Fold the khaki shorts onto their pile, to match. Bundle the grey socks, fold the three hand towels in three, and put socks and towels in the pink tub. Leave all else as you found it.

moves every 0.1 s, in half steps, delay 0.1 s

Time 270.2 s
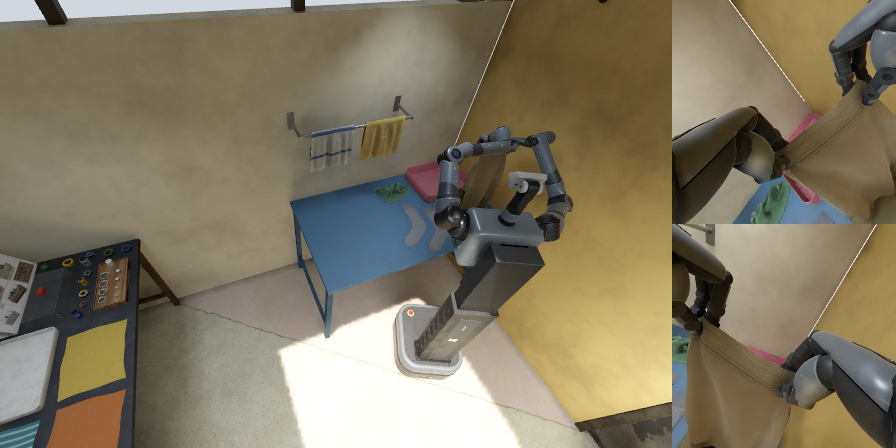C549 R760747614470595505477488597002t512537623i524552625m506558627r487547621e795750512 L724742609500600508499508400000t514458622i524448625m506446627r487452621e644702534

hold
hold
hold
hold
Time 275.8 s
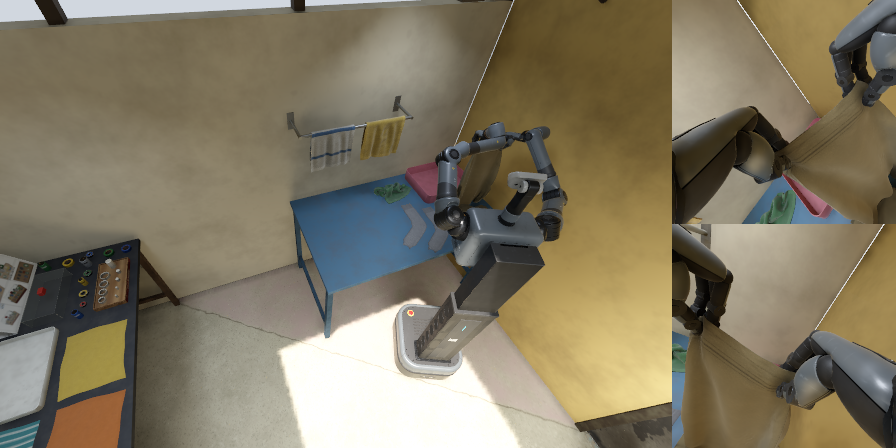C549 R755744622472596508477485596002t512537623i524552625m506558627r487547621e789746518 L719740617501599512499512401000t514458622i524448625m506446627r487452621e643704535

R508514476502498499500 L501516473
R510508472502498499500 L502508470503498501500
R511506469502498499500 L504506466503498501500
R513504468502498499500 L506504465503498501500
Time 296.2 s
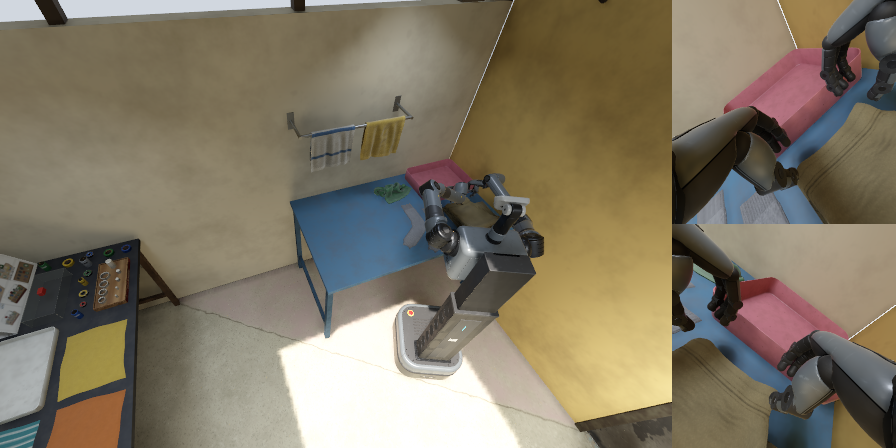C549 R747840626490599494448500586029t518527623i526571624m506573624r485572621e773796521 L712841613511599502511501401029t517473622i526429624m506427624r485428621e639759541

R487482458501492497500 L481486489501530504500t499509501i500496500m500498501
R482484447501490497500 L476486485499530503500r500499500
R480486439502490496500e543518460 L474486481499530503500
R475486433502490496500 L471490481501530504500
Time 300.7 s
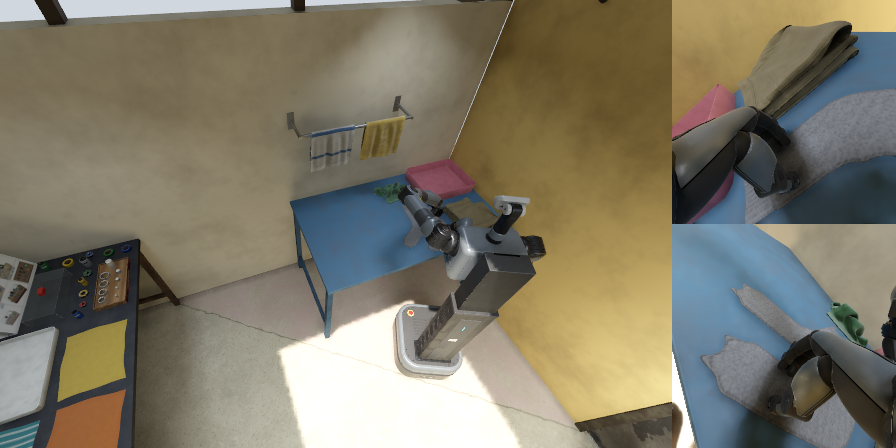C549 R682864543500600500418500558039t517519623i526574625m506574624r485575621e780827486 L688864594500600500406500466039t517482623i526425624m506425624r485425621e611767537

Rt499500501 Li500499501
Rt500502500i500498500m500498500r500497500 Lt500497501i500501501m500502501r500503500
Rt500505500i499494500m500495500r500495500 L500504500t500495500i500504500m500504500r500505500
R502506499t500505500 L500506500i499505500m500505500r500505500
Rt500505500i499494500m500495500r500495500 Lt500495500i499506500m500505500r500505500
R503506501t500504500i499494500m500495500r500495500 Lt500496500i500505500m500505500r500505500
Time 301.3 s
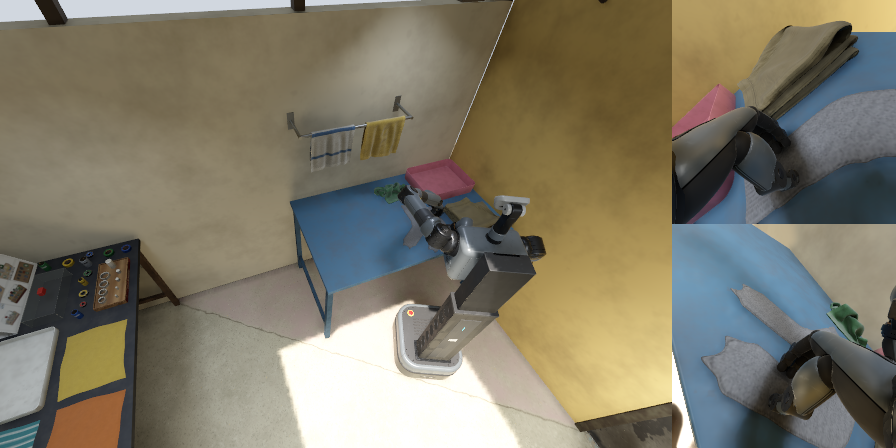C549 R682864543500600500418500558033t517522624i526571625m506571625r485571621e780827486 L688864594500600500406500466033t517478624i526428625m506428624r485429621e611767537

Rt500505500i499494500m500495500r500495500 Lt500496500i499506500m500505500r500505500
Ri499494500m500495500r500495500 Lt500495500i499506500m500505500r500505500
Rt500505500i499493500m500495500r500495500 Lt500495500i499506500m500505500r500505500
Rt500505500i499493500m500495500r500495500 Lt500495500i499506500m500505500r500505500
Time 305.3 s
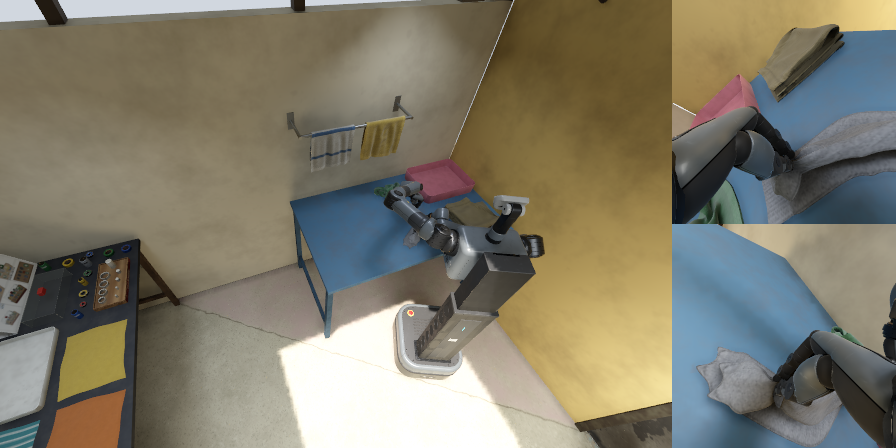C549 R644852550501600500420501559000t515538624i524551625m506552625r487548621e748822509 L652852601500600500405500469000t514461624i524449625m506447626r487452621e591765526

hold
hold
hold
hold
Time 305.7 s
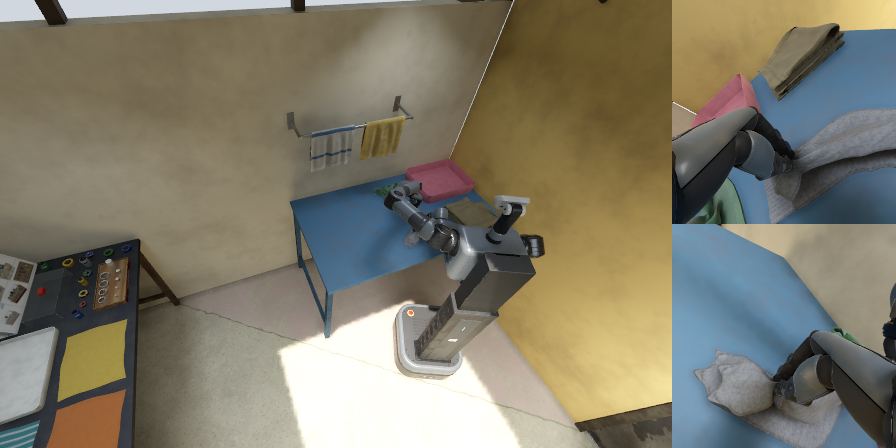C549 R643852550501600500420501560000t515538624i524551625m506552625r487548621e747822509 L651852601500600500405500469000t514461624i524449625m506447626r487452621e591766526

R499500498 L499500498
hold
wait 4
R500506500 L500506500
R500514500 L500514500
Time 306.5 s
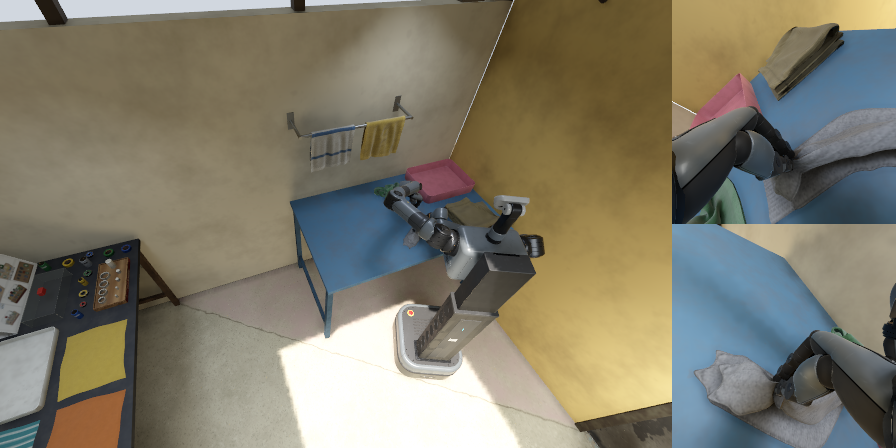C549 R643852550501600500420501560000t515538624i524551625m506552625r487548621e747822509 L651853601500600500405500469000t514461624i524449625m506447626r487452621e591766526

R500524500 L500524500
R502530499 L500528500
R502532499 L500532500
R502532499 L500530500
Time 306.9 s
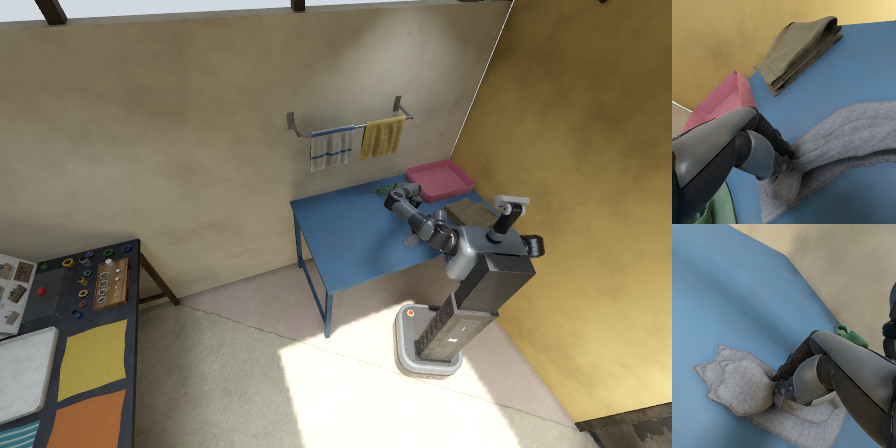C549 R643858550501600500420501560000t515538624i524551625m506552625r487548621e747823508 L651858601500600499405499469000t514461624i524449625m506447626r487452621e591768526

R500526500 L500524500
R500518500 L500518500e509502506
Le505500504
hold
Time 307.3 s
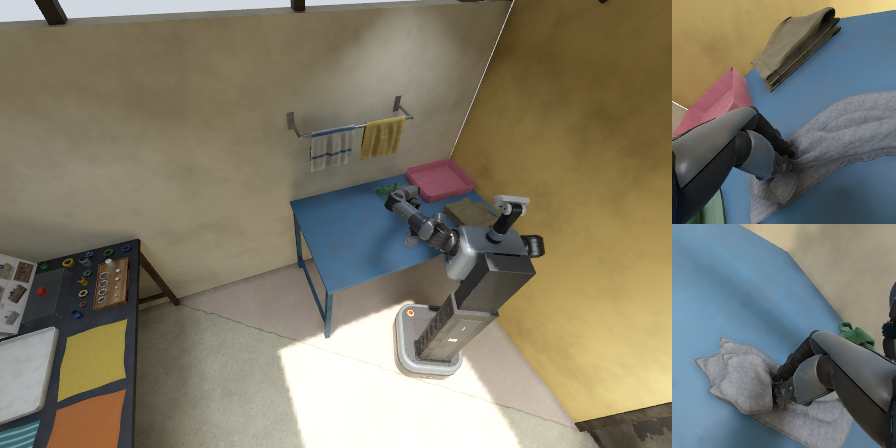C549 R643862550501600500420501560000t515538624i524551625m506552625r487548621e748824506 L651863601500600500405500469000t514461624i524449625m506447626r487452621e593771527

L500502500
hold
R500502500t508542477m500487493 Li498526487
Rt506530486i499484493m500495496r499506501 Lt506469485i499516492m500505495r499494501
Rt502501498i501507500m500513500r498520501 Lt503499497i501493500m500487500r498483501
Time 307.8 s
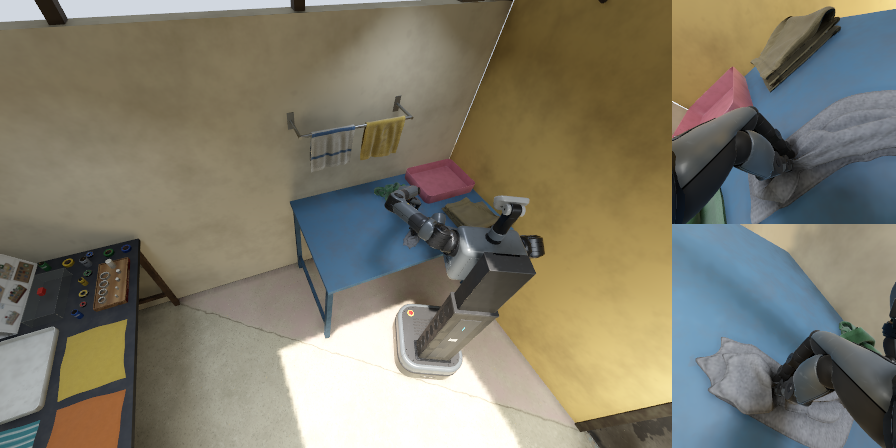C549 R643863550501600500420501560000t515538624i524551625m506552625r487548621e748825506 L651863601500600500405500469000t514461624i524449625m506448626r487452621e593771527

Rt501477500i502525500m500528501r497529500 Lt502523500i502476500m500478500r498473501
Rt502473500i503527500m500524500 Lt502529501i502475500m500475500r498474500
Rt501474500i502521499m500517499 Lt502531500i502478499m500484499r499485499
Rt501489499i501511499m500509498r499506499 Lt501512499m500492499r499493498
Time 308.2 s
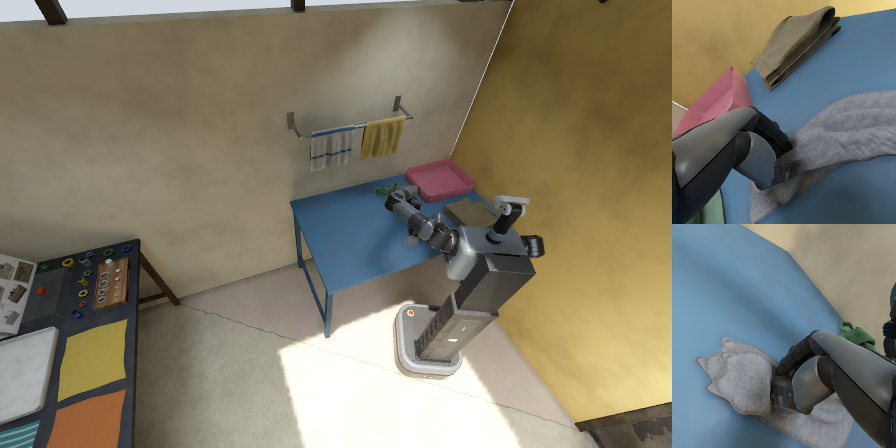C549 R643863550501600500420501560032t516523624i526570625m506574626r485574622e748825506 L651863601500600500405500469030t516476624i526430626m506428625r485427623e593772527

Rt500497500i500504500m500503500 Lt500502499i500496499
Ri500502500
Rt500501500m500498500 Li500501500r500499500
Rt500501500m500499500
hold
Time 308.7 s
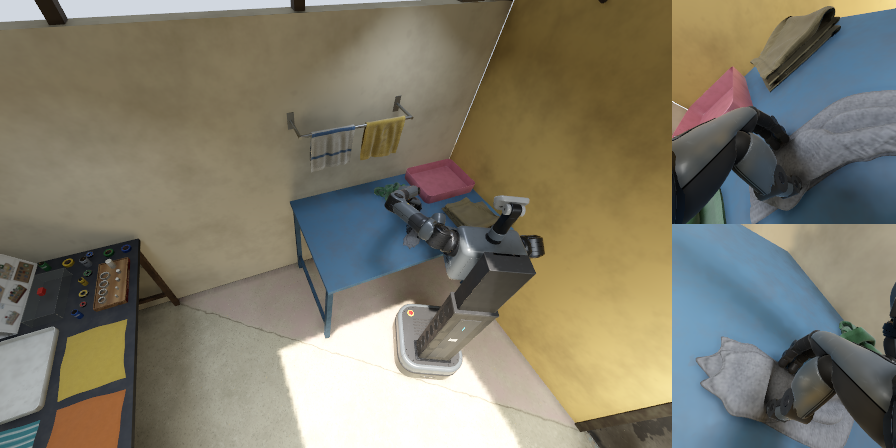C549 R643863550501600500420501560051t517513623i527580625m506580625r484580621e748825506 L651863601500600500405500469050t517487623i527420624m506420624r484420621e593772527

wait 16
Le499504498
Le492522491
Le485540484
Le484552479
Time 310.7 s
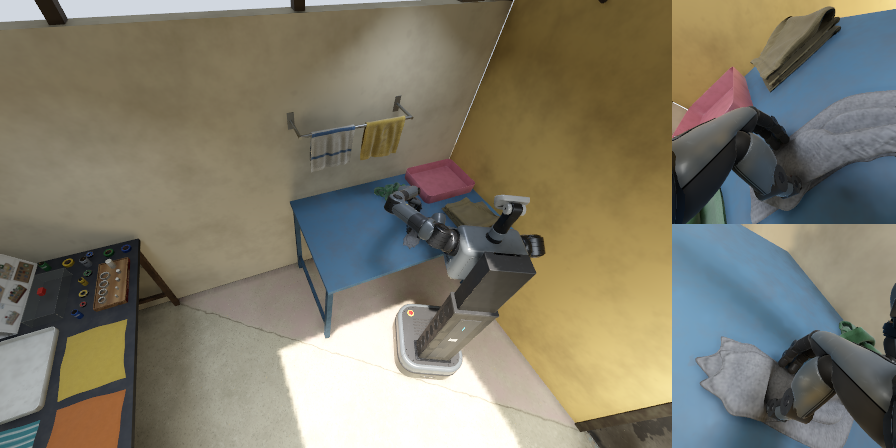C549 R643863550501600500420501560051t517513623i527580625m506580625r484580621e748824506 L651863601500600499405499469050t517487623i527420624m506420624r484420621e592773527

Le487548480
Le492548481
Le497552481
L500498500e500554478
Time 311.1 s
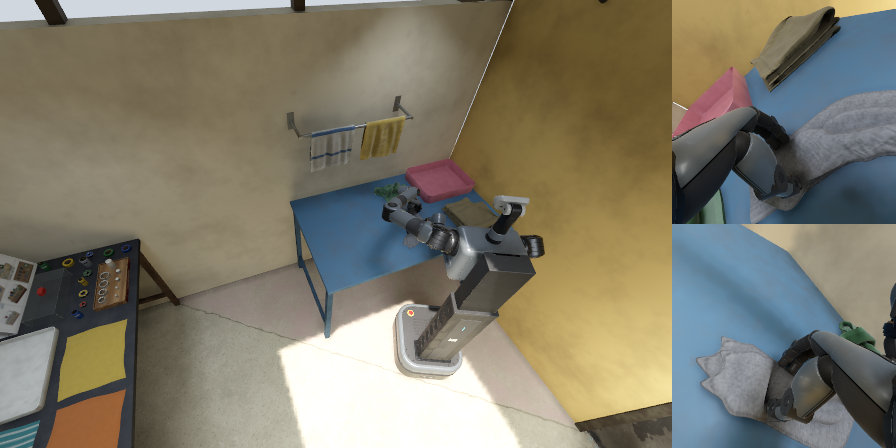C549 R643863550501600500420501560051t517513623i527580625m506580625r484580621e748825506 L651863601500600499405499469050t517487623i527420624m506420624r484420621e590784522

Le504554481
Le510554482
R500498500 L500498500e514554481
R500482500 L500484500e507530488
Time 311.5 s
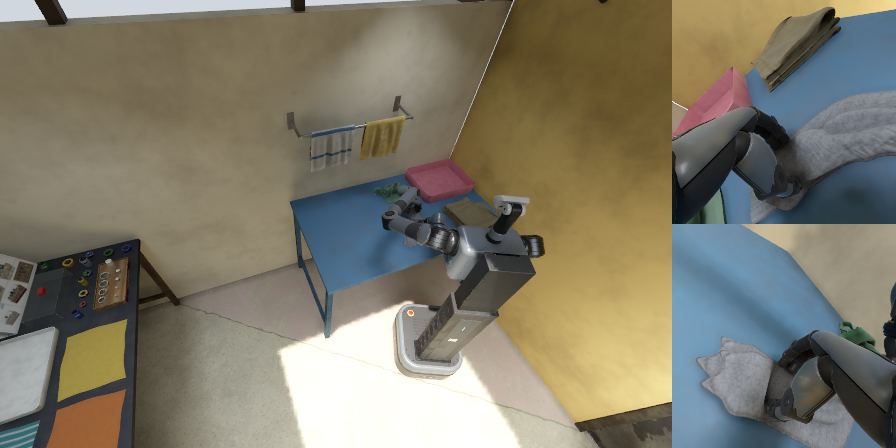C549 R643863550501600500420501560051t517513623i527580625m506580625r484580621e748825506 L651863601500600499405500469050t517487623i527420624m506420624r484420621e591796518

R500462500 L500464500e495500496
R500440500 L500440500
R500426500 L502428499
R507434500500502500500e506476524 L497434495500496500500
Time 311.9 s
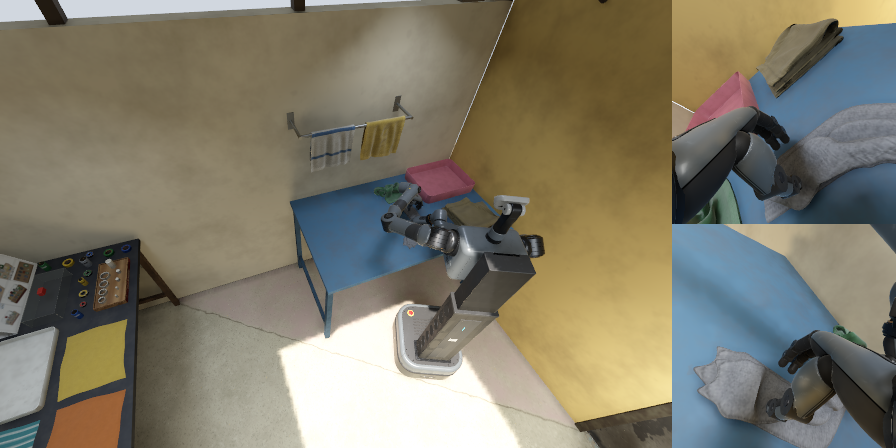C549 R643853550501600500420501560051t517513623i527580625m506580625r484580621e747823508 L651853601500600500405499469050t517487623i527420624m506420624r484420621e590798517

R518454502500504500500e519480521 L493450490500490500500
R539466505500506500500e532490508 L487462477500488500500
R560470508500506500500 L479466464500486500500
R579474511500506500500 L473468451500486500500
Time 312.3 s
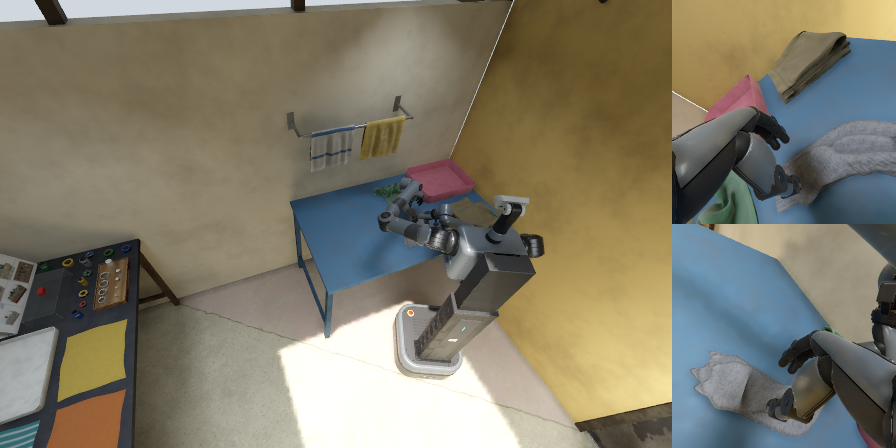C549 R649843551500600500422500563051t517513623i527580625m506580625r484580621e751819512 L649843598500600500408500462050t517487623i527420624m506420624r484420621e585794514

R592478514500508500500 L469472441500486500500
R601480516500508500500 L465476435498486501500
R605482518499506498500 L461480430498486501500
R601484520499506498500 L464484426499486498500
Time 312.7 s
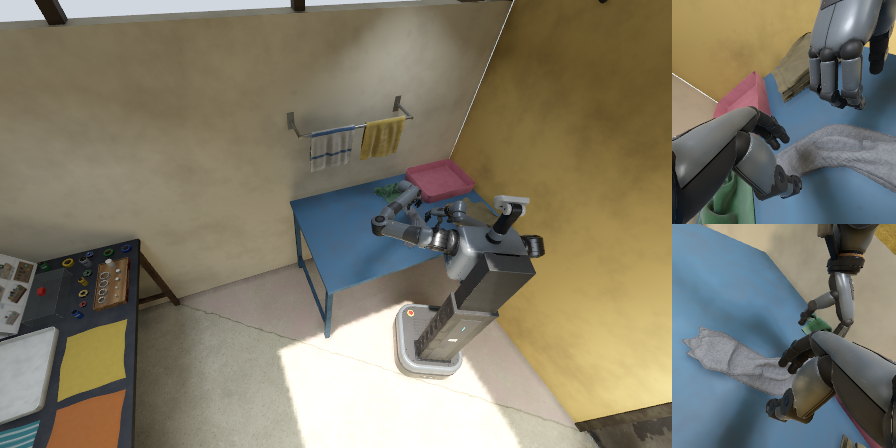C549 R670838554500600500426500567051t517513623i527580625m506580625r484580621e766820507 L641837584499600500412499452050t517487623i527420624m506420624r484420621e574788501

R594484520499508498500 L466488426499486498500
R580486520500508500500 L471494430498484501500e469424434
R568486520500508500500 L475500433498482501500e478412438
R559486524499510498500 L478506433500480500500
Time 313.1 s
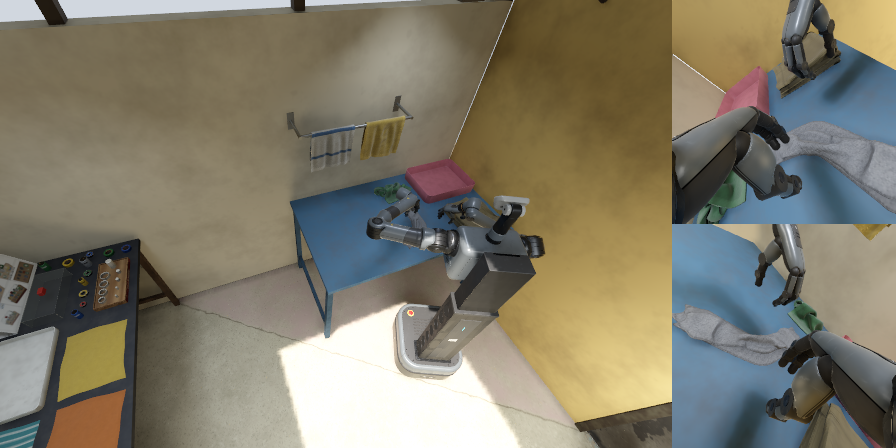C549 R689835559500600500430500571051t517513623i527580625m506580625r484580621e780818501 L634835568499600500419499441050t517487623i527420624m506420624r484420621e565774485

R551486527499512498500 L480514432500478500500
R540490524500510500500 L485516440498482501500
R529492519500506500500 L492516455498486501500
R524494518500506500500 L495516463500488500500
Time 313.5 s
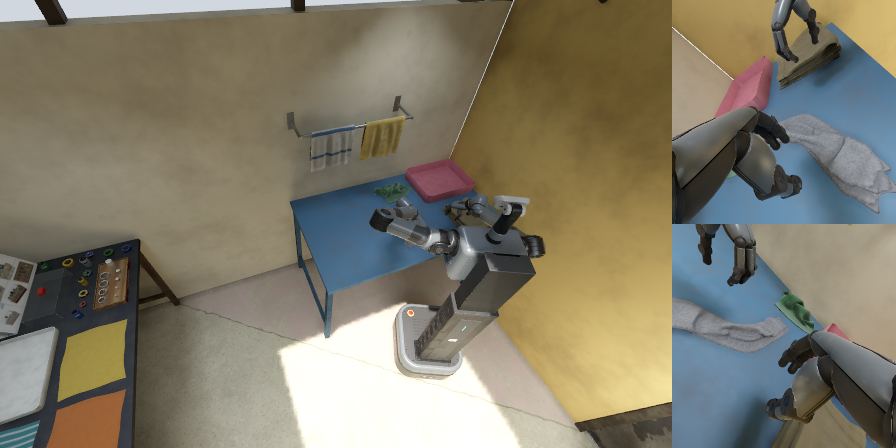C549 R699832564500600500435500576051t517513623i527580625m506580625r484580621e785815499 L631837555499600500428499430050t517487623i527420624m506420624r484420621e566748476

R521494517502506499500 L494516461499488498500e528440499
R518494517502506499500 L494516458499488498500e516466492
R516494518500506500500 L493518457499488498500e502490484
R516494518500506500500 L493520457499488498500e495502482
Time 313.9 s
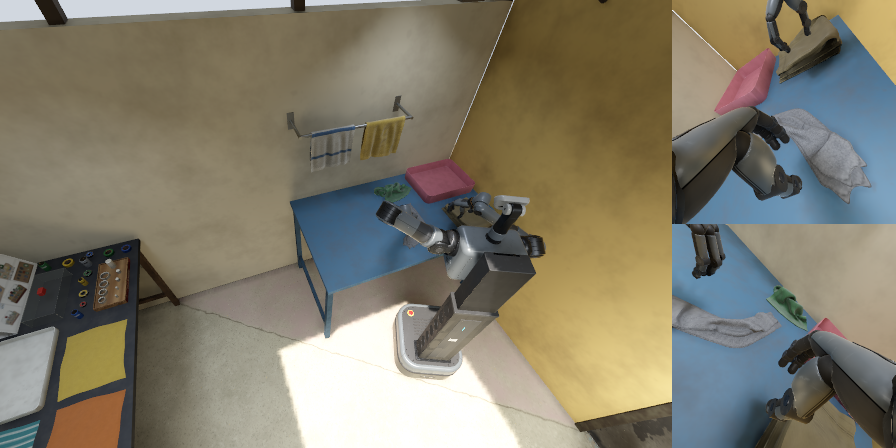C549 R704831568500600500439500579051t517513623i527580625m506580625r484580621e787814498 L630841546499600500435499424050t517487623i527420624m506420624r484420621e571736475

R516494518500506500500 L494520458500488500500e494506480
R515496519500504500500 L494522458500490500500e495506482
R515496519500504500500 L494522458500490500500e496506483
R511498514500504500500 L496518469500492500500e496504491
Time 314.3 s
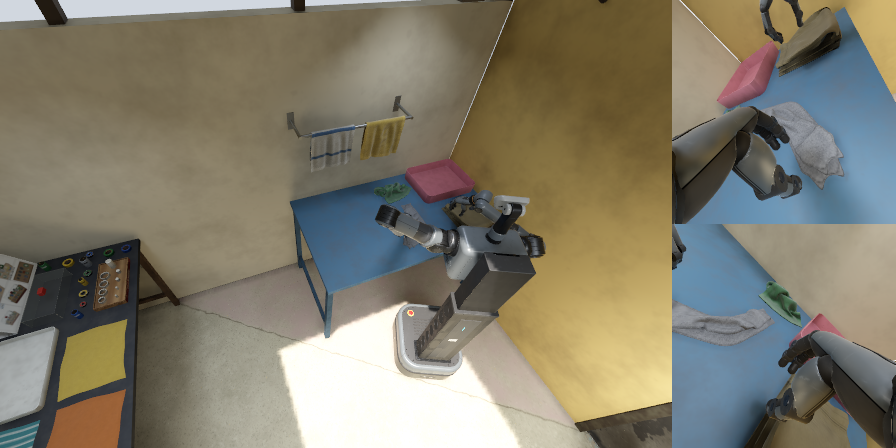C549 R707830573500600500442500581051t517513623i527580625m506580625r484580621e787813499 L628845537499600500442500419050t517487623i527420624m506420624r484420621e570737471

hold
hold
hold
hold
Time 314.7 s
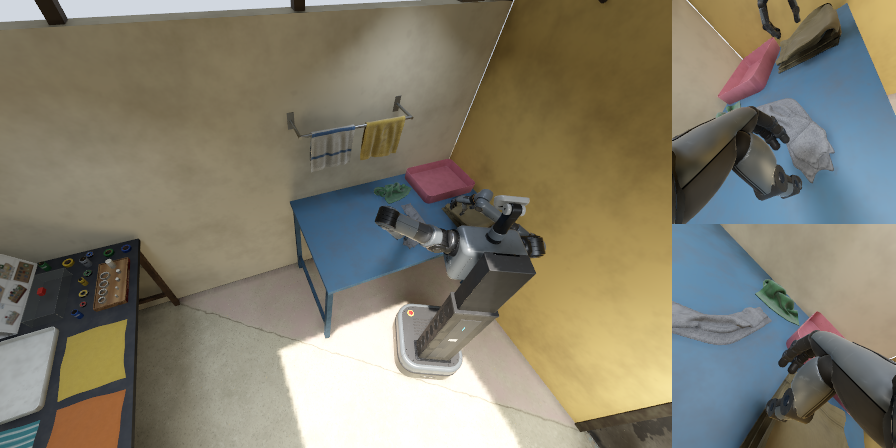C549 R708830574500600500443500582051t517513623i527580625m506580625r484580621e788813499 L628847534499600500444500417050t517487623i527420624m506420624r484420621e570737469

R502498499 B500500501
R504498499500502500500 L498500497 B500500503
R506500498 L495500496500498500500 B500500506
R506500498 L492500495 B500500510
R508500497500502500500 L492498495499498498500 B500500512
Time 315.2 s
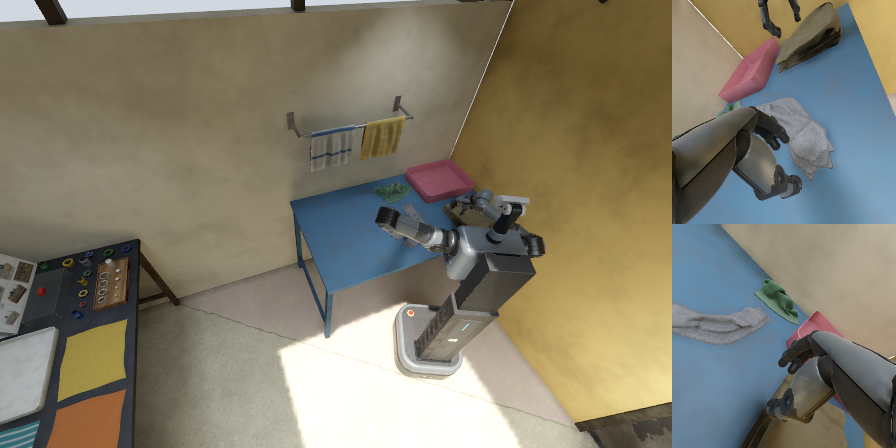C549 R708830574500600500443500582051t517513623i527580625m506580625r484580621e788813500 L627847533499600500445500417050t517487623i527420624m506420624r484420621e569737468

R511500498 L491500494499496498500 B500500514
R518500498502504499500 L492500495 B500500515
R524500496502506499500 L495500496 B500500517
R528500496499506498500 L497500495 B500500518
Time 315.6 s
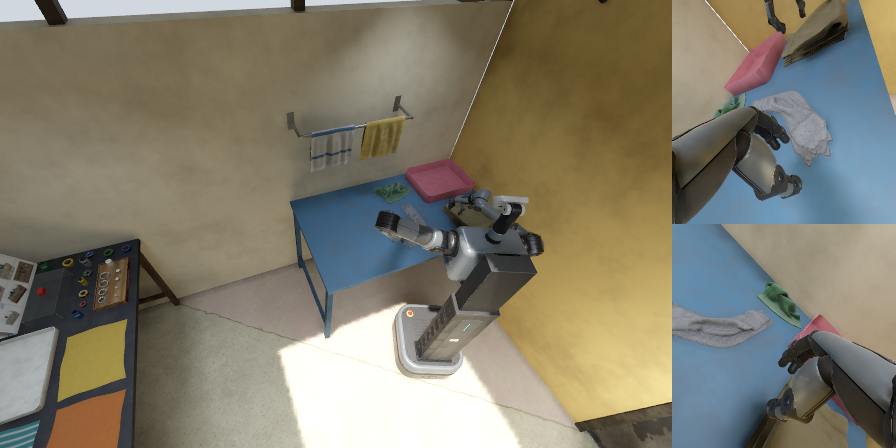C549 R706830574500600500441500581051t517513623i527580625m506580625r484580621e787813502 L622847530500600500450500413050t517487623i527420624m506420624r484420621e569736461

R530500495499506498500 L497500495500498500500 B500500520
R532500494500508500500 L496500498 B500500521
R534500494500508500500 L496500498 B500500522
R536498496500508500500 L496498498 B500500522
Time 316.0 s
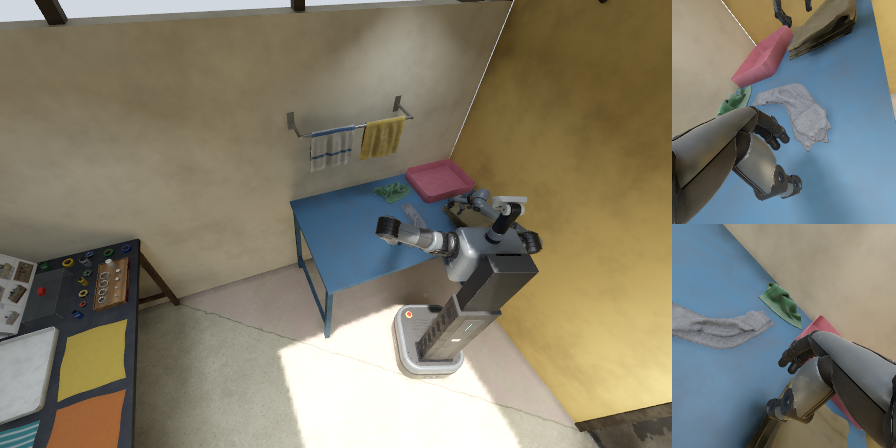C549 R704830574501600500441500580051t517513623i527580625m506580625r484580621e787812504 L616847525500600500456500410050t517487623i527420624m506420624r484420621e568736453

R539500494500508500500 B500500523
R539500494500508500500 L499500498498498501500 B500500523
R539500494500508500500 B500500523
R542500494500508500500 B500500523
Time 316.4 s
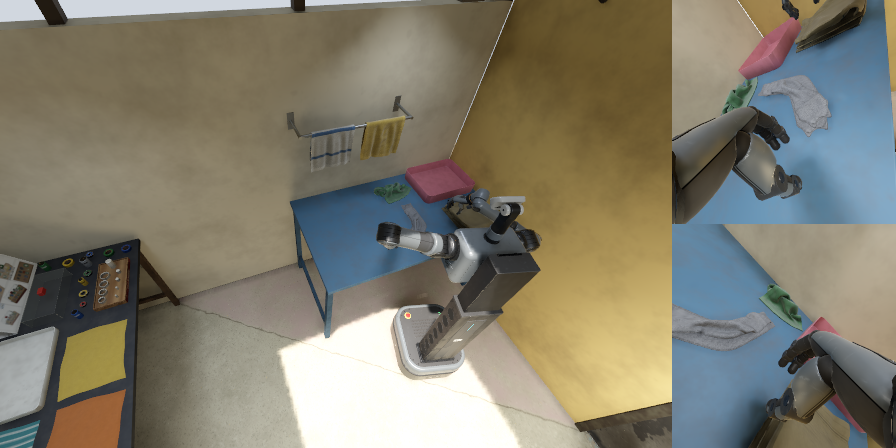C549 R703830574500600500440500580051t517513623i527580625m506580625r484580621e788812505 L610847519500600499463499407050t517487623i527420624m506420624r484420621e568736444

R542500494500510500500 B500500523
R539500494499510498500 B500500522
R539498494499508498500 B500500521
R540500495500508500500 L501500502 B500500520
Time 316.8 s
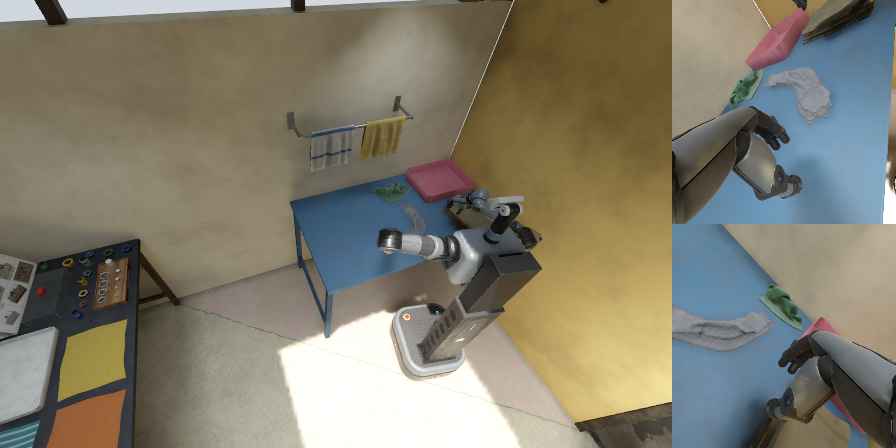C549 R703830574500600500440500580051t517513623i527580625m506580625r484580621e788811507 L605847513500600499470499405050t517487623i527420624m506420624r484420621e568736436

R539500494500508500500 L504500502500502500500 B500500518
R536500493500508500500 L505500504 B500500517
R533500495500508500500 L503500505 B500500515
R528500496500506500500 L502500503500502500500 B500500513
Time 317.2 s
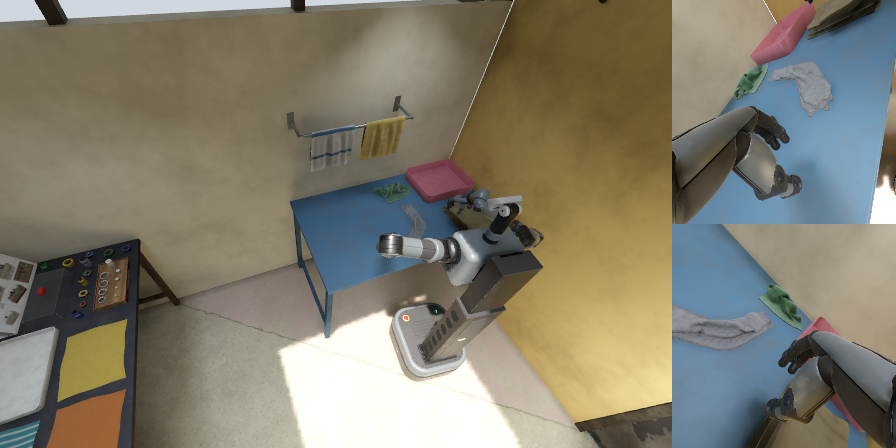C549 R704830574500600500440500580051t517513623i527580625m506580625r484580621e790810506 L601847509500600499475499403050t517487623i527420624m506420624r484420621e568736430

R527500497499506498500 L503500505 B500500511
R524500496 L503500505 B500500509
R519500497500504500500 L505500504501502502500 B500500507
R518500498500504500500 L506500506 B500500505
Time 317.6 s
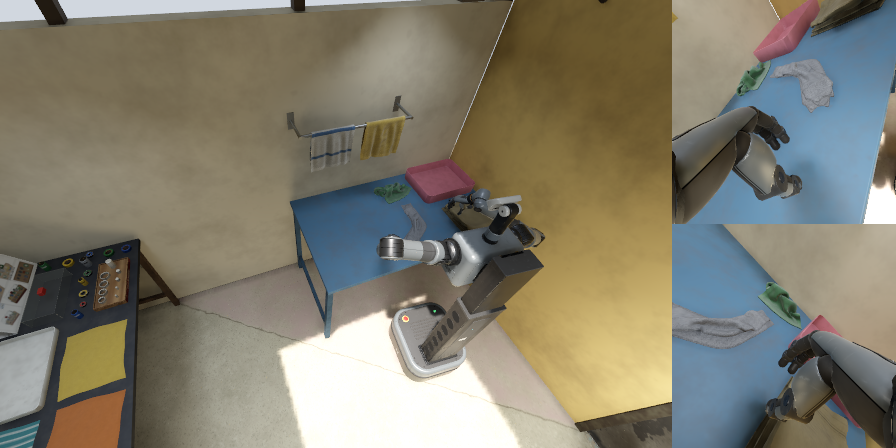C549 R705830574501600500441501581051t517513623i527580625m506580625r484580621e791809506 L600847507500600499477499403050t517487623i527420624m506420624r484420621e568736427

R515500497 L504500507500502500500
R511500498500502500500e510492493 L504500507
R507500500 L504500507500502500500
R507500500500502500500
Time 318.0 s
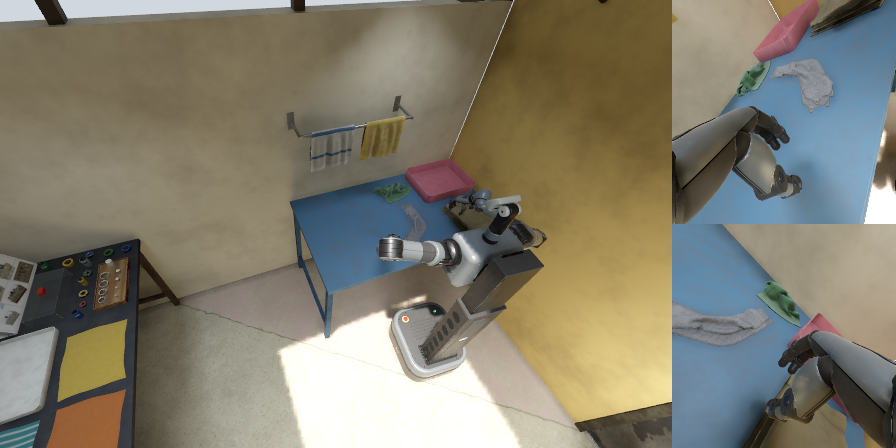C549 R707830574500600500442500581051t517513623i527580625m506580625r484580621e792808504 L600847507499600499477499403050t517487623i527420624m506420624r484420621e568737427

hold
hold
hold
hold
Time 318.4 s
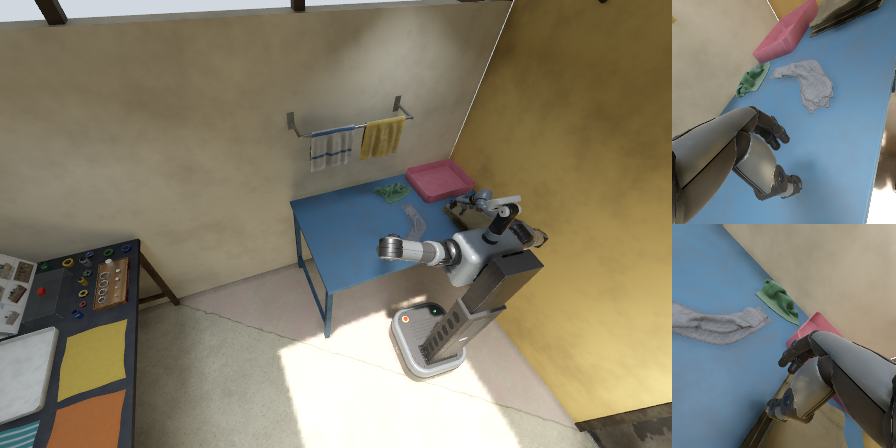C549 R708830574500600500443500582051t517513623i527580625m506580625r484580621e793807504 L600847508499600499476499403050t517487623i527420624m506420624r484420621e568737427

L503500505
L509500513503502501500
L513502523508506502500
L517502534511506502500
